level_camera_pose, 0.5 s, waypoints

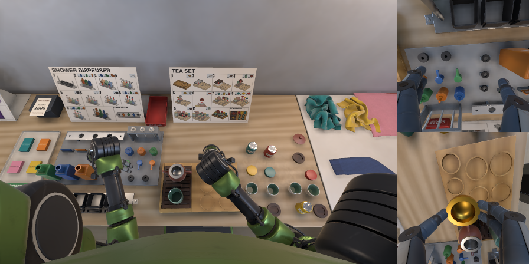R 48 744 230, 1 100 1, -6 1 -100, 50, tips 0 -34 145, 12 34 147, -12 32 147. L -371 777 246, 0 100 0, -99 0 17, 126, tips 0 75 145, 12 -74 146, -12 -74 146. Base. Head 0 62. Camera 1694, 0 88 47, 100 0 0
R512686308501600501494501400050t500500500i500500500m500500500 L407694311500600500401500517126t500500500i500500500m500500500 B500500500 E500500

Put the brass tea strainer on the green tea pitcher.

R482685286501600500509500400035t500524493i500479495m500480495 Lt500501500 B501499500
